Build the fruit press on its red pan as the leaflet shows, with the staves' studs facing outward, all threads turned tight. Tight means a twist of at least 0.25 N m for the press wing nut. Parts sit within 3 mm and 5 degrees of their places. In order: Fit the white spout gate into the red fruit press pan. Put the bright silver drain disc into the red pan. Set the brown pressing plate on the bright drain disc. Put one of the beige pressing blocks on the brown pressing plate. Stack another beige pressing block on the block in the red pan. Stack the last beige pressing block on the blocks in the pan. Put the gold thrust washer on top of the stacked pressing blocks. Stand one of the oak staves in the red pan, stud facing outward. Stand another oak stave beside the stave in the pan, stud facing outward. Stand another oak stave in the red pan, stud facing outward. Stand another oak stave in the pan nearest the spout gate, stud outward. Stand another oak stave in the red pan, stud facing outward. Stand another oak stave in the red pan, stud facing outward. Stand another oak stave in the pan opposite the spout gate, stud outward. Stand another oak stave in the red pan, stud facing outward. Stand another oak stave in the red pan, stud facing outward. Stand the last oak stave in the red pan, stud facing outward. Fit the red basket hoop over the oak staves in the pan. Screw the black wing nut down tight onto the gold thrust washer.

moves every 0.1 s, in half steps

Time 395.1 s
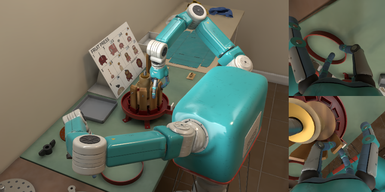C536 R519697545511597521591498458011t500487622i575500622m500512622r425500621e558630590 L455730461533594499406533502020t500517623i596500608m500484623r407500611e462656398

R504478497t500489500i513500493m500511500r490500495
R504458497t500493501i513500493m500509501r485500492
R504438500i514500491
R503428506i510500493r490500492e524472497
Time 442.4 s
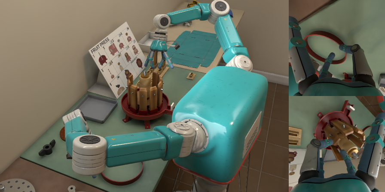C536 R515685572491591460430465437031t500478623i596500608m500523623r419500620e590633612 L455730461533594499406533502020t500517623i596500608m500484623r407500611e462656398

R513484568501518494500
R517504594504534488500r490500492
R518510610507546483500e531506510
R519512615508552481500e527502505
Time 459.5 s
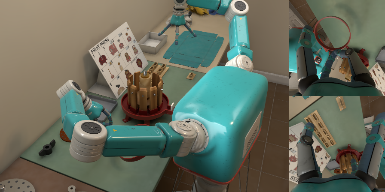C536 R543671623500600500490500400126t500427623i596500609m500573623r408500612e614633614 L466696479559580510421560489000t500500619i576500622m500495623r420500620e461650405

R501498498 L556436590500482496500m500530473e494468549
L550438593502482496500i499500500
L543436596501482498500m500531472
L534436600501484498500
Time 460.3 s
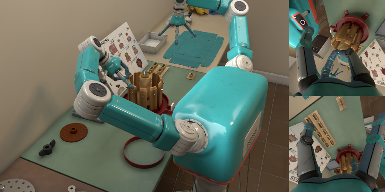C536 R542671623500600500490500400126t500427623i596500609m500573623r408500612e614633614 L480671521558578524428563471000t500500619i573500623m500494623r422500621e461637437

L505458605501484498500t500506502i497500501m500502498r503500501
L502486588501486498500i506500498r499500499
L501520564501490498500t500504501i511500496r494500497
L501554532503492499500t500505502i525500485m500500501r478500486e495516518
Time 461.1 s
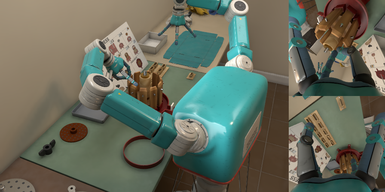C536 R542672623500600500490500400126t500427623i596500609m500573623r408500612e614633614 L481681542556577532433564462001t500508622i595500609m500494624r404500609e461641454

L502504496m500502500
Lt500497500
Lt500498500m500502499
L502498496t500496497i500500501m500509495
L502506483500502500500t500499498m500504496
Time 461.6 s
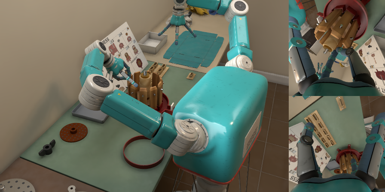C536 R542671623500600500490500400126t500427623i596500609m500573623r408500612e614633614 L481682542556577532433564462000t500506623i597500608m500496624r404500609e461642453

L500520466501506503500t500506500m500494499
L498540437502518508500t500510501m500488500
L497554414501532514500t500509501i502500498m500488501
L498564403501540519500i502500498
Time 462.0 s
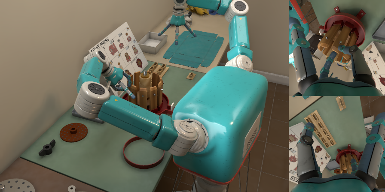C536 R542672623500600500490500400126t500427623i596500609m500573623r408500612e614633614 L480689532555579528427562470010t500513623i594500610m500490623r404500608e458644444

L499568402500544521500
L501572402498546520500m500498500
L500572404496546520500
L499576406495544522500
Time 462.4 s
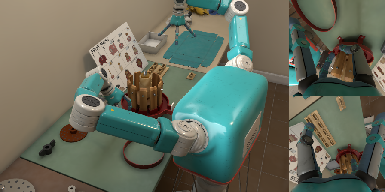C536 R542671623500600500490500400126t500427623i596500609m500573623r408500612e614633614 L479707507548588508412548500020t500517623i594500610m500484623r404500608e456648432

L500578411495542522500
L500578425494536519500e498512478
L500574441494528515500
L501556464495516509500
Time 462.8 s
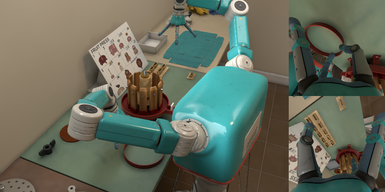C536 R543671623500600500490500400126t500427623i596500609m500573623r408500612e614633614 L478725491534594493409535524020t500517623i594500610m500483623r404500608e455651426

L501536482498506504500
L500516496
hold
hold
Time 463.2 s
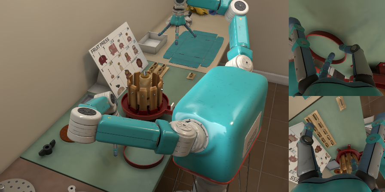C536 R543671623500600500490500400126t500427623i596500609m500573623r408500612e614633614 L478731488533594491410534526020t500517623i594500610m500483623r404500608e455653426

hold
L503512499t500495500m500505500
L503528499
L501536498t500495500m500505500
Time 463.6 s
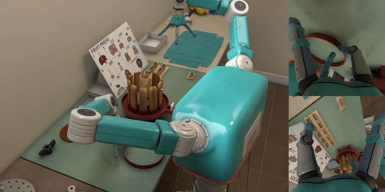C536 R542671623500600500490500400126t500427623i596500609m500573623r408500612e614633614 L478735488533594491410534526012t500512623i594500610m500487623r404500608e454655427

L500532500t500495500m500506500
L502518501t500495500m500505500
L503504499t500495500m500506500
Lt500494500m500506500
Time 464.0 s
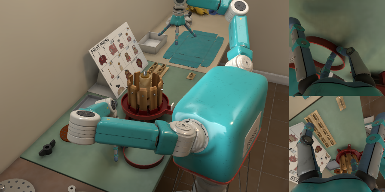C536 R542671623500600500490500400126t500427623i596500609m500573623r408500612e614633614 L478739489533594491410534526003t500508624i594500610m500492624r404500608e453658428

L501498498t500496498m500505497
Lt500484488i500500499m500524481r502500502
Lt500474476i498500502m500537461r504500504
Lt500470470i495500504m500540451r505500505
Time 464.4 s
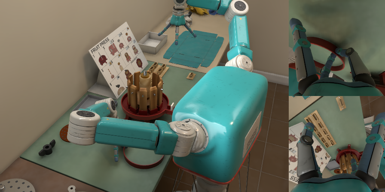C536 R542671623500600500490500400126t500427623i596500609m500573623r407500612e614633614 L478739488533594491410534526000t500504621i592500612m500494623r406500611e453658428

Lt500472473i495500504m500540452r506500505
Lt500473475i495500504r506500505
Li496500503m500541451r506500504
L500492500500500496500i497500502
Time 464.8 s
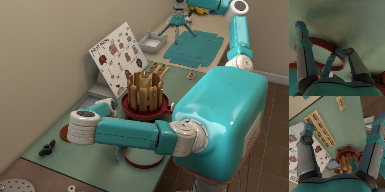C536 R542671623500600500490500400126t500427623i596500609m500573623r407500612e614633614 L478739488533594491410534526000t500503621i587500616m500494623r412500616e453658428

L500488500499500490500
L498482499494500481500i499500501r504500503
L497474501491500470500t500474476i498500501r505500503
L496470503490500465500
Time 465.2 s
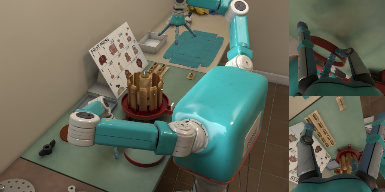C536 R542671623500600500490500400126t500427623i596500609m500573623r407500612e614633614 L478735488549586486417550524000t500502620i584500618m500492624r418500619e453660429

L497470501491500466500i499500500m500542448r501500500
L498476499495500475500t500475478m500542447r501500500
L500484500497500485500t500476479m500543446r502500501
Lm500543445r504500502
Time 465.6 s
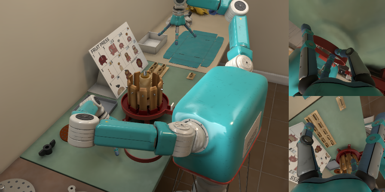C536 R542671623500600500490500400126t500427623i596500609m500573623r407500612e614633614 L478731488561577483426563522000t500502620i580500620m500492624r420500620e452663431

L500494500499500497500
L501496498499500497500
hold
L503492499
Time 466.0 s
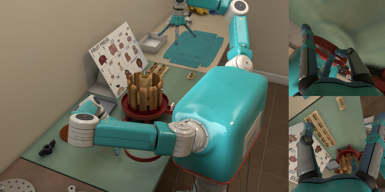C536 R542671623500600500490500400126t500427623i596500609m500573623r407500612e614633614 L478731488562577483426564521000t500502620i580500620m500492624r423500621e452663431

L503474499
L501450498499498497500t500477480r501500500
L500414500499490497500e510458481
L500384500499484497500e517442473
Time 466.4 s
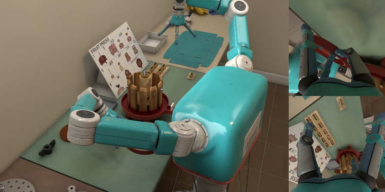C536 R542671623500600500490500400126t500427623i596500609m500573623r407500611e614633614 L478717489563577486425564517000t500502620i580500620m500492624r424500622e453658428

L505368507498476499500
L512370520498470499500t500477481m500543443r501500500
L525382543499470497500
L535394565499470497500
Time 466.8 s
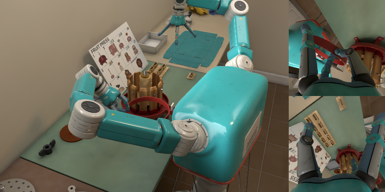C536 R542671623500600500490500400126t500427623i596500609m500573623r407500611e614633614 L480694494564577498423564503000t500502620i580500620m500492624r425500622e458646424

L540410585499468497500
L538422598501468498500
L523426604501468498500t500478482m500542442e518460567
L504426607501468498500
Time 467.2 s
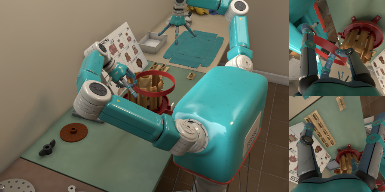C536 R542672623500600500490500400126t500427623i596500609m500573623r407500611e614633614 L488674518562577514425564482000t500502620i580500620m500492624r425500622e461637436

L483430607501468498500
L470442602501470498500
L468474585501474498500
L475510564501480498500t500478483m500542441
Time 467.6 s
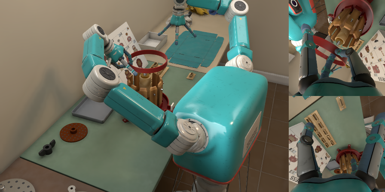C536 R542672623500600500490500400126t500427623i596500609m500573623r407500611e614633614 L483665537559577526430564468000t500502620i580500620m500492624r425500622e466633453

L485554533501484498500
L494580511503486499500
L499570497m500542440
L502542496
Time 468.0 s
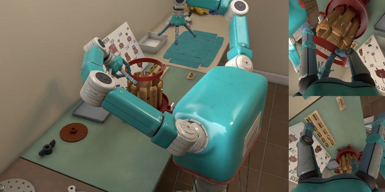C536 R542671623500600500490500400126t500427623i596500609m500573623r407500611e614633614 L481679542556576531434564462000t500502620i580500620m500492624r425500622e463639454

L503518499
Rr497500497
hold
hold
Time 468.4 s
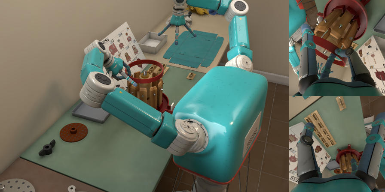C536 R542671623500600500490500400126t500427623i596500609m500573623r407500611e614633614 L481682542556577532434564462000t500502620i580500620m500492624r425500622e462640454

L502502496502502501500t500479484m500542439
L502512496501504503500
L501522498500508504500
L501526498501510507500
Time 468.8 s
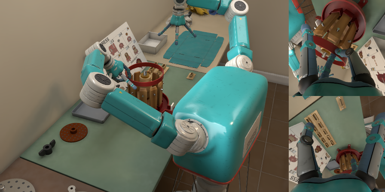C536 R542671623500600500490500400126t500427623i596500609m500573623r407500611e614633614 L481687542555579529430562465000t500503621i580500620m500492624r425500622e462641455

L501524498502508505500
L501520498
L501520498m500542438
L503522499
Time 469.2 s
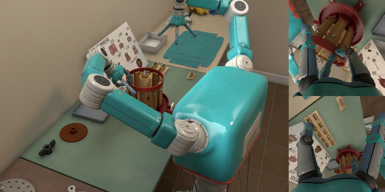C536 R542671623500600500490500400126t500427623i596500609m500573623r407500611e614633614 L480692542554580528428560467000t500503621i580500620m500493624r425500622e461643456

L503516499
L501506498
L501500498t500480485m500542437
hold
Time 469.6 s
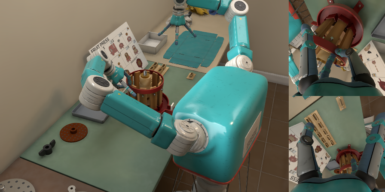C536 R542671623500600500490500400126t500427623i596500609m500573623r407500611e614633614 L480695542554580528428560467000t500503621i580500620m500493624r425500622e461644456

hold
hold
L503500499500500500500t500489494i502500499m500531473
L503504499t500499500i501500500m500501500
L503506499t500502500m500499500
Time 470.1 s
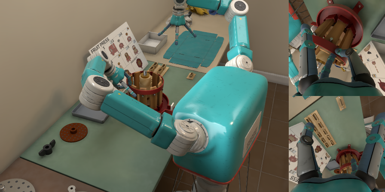C536 R542671623500600500490500400126t500427623i596500609m500573623r407500611e614633614 L481696542553580528427560467000t500503621i581500620m500492625r425500622e461644456

L501504498t500503499m500498499
L501502498t500504500i499500500m500498499
L501498498t500504500i501500500m500496499r499500499
L498484495t500504501i502500499m500496499r496500498
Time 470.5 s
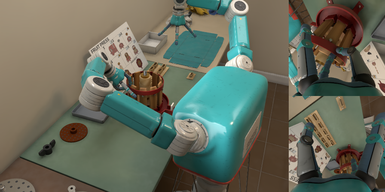C536 R542671623500600500490500400126t500427623i596500609m500573623r407500611e614633614 L481697542554580528428560467006t500507621i580500620m500488624r425500621e461645456

L491470491500498500500t500501500i502500499m500498499r495500498
L473456479496490500500t500501501i506500496r493500497
L453448465490480497500t500502501i508500495r491500495
L447454460488472498500t500503501i510500493m500501500r490500494
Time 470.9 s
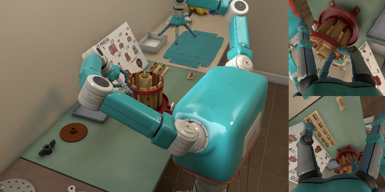C536 R542671623500600500490500400126t500427623i596500609m500573623r407500611e614633614 L474688538552580529431560459010t500510622i586500617m500486623r418500618e461641451

L450466462486468497500t500503501i509500493r490500494
L463476471489476499500r492500495
L478486481494488499500r493500495
L491494491i503500497
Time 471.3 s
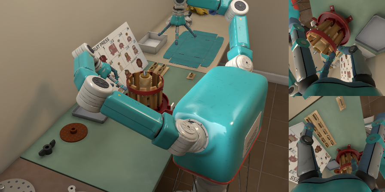C536 R542671623500600500490500400126t500427623i596500609m500573623r407500611e614633614 L466683532548582531440557443012t500512623i594500610m500487623r406500611e461638446

L497496496
Lr498500498
Li503500497
Li502500498
Lt500509504i499500501m500492503r501500501
Lt500528507i492500506m500472506r508500506
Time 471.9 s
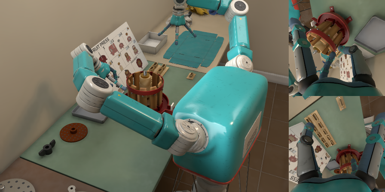C536 R542671623500600500490500400126t500427623i596500609m500573623r407500611e614633614 L465683531548582531441557443013t500513623i593500611m500487623r406500610e461638446

Lt500544504i484500510m500453503r516500511
Lt500548497i482500510m500450497r519500511
Lt500534494m500464494
Li493500503
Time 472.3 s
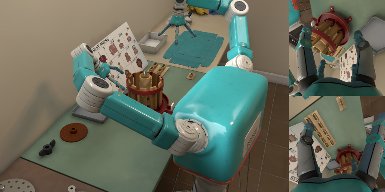C536 R542671623500600500490500400126t500427623i596500609m500573623r407500611e614633614 L465683531548582531441557443109t500562627i577500621m500440627r422500621e461638446

Lr503500501
Lt500502499
L499498497t500497499i495500500m500503499r505500500
L490504490500498500500t500488499i487500500m500511499r512500500
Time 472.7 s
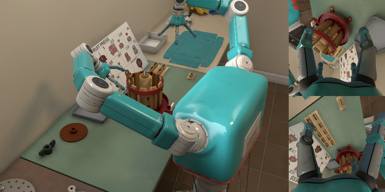C536 R542671623500600500490500400126t500427623i596500609m500573623r407500611e614633614 L465683531548582531440557443126t500571624i572500623m500429624r428500623e461638446

L473514479497494501500i488500500m500511500r512500500e496504486
L450528462491484500500t500490500i489500500m500511500r511500500e495504479
L430538448485472499500t500493500i489500500m500512500r511500500
L419544440479462500500t500495500i488500500m500511500r511500500
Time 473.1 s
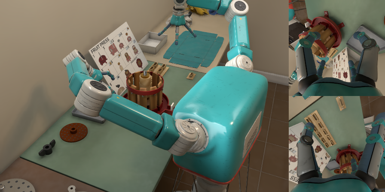C536 R543671623500600500490500400126t500427623i596500609m500573623r407500611e614633614 L454690524545584532448553433101t500558623i557500623m500443623r443500623e460640441

L414548435476456503500t500495500i489500500m500511500r511500500
L414548435475454505500t500495500i489500500m500511500r511500500
L415546438474454506500t500493500i488500500m500512500r511500500
L417548439472454510500t500492500i489500500m500511500r511500500
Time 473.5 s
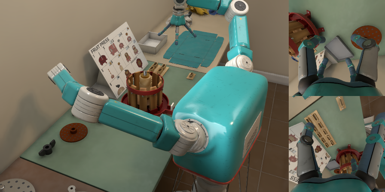C536 R542671623500600500490500400126t500427623i596500609m500573623r407500611e614633614 L437699512534590529471539413084t500552623i545500623m500455623r455500623e459642436

L417550439471456512500t500491500i495500500m500505500r505500500
L417550439472456514500t500491500i496500500m500504500r505500500
L417550439472458514500t500496500r502500500
L419550440473458517500t500491499i483500496m500517496r518500496
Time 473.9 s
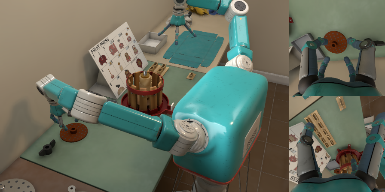C536 R542671623500600500490500400126t500427623i596500609m500573623r407500611e614633614 L415713497515598516504515401065t500541623i537500623m500463623r463500624e457645438

L420552443472460519500t500497500i499500500m500501500r502500500
L427550447477470517500t500492499i492500498m500508498r508500498
L440546456484480512500t500499500i507500501m500493501r493500501
Rr497500497 L460534469492490507500
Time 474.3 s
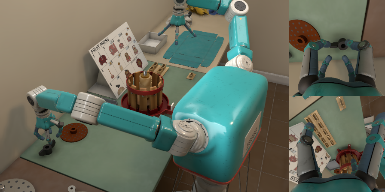C536 R542672623500600500490500400126t500427623i596500609m500573623r407500611e614633614 L400723486502600502525501403051t500535623i529500622m500470622r471500622e455653444

L478522481
L492510493
hold
hold
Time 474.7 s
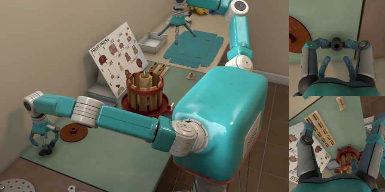C536 R542671623500600500490500400126t500427623i596500609m500573623r407500611e614633614 L395728483500600500528500404058t500536623i535500623m500464623r465500623e454656445

hold
L501504498t500496500i496500500m500504500r504500500
L501514498r505500500
L501532498t500496500i496500500m500505500
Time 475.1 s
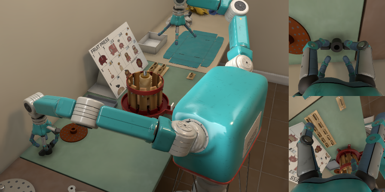C536 R542671623500600500490500400126t500427623i596500609m500573623r407500611e614633614 L395731483500600500528500404052t500532623i532500623m500467623r468500623e454657445

L501544498502498501500t500496500i496500500m500504500r505500500
L500536500t500496500i496500500m500504500r505500500
L500520500t500496500i496500500m500504500r505500500
L500506500t500496500i496500500m500504500r505500500
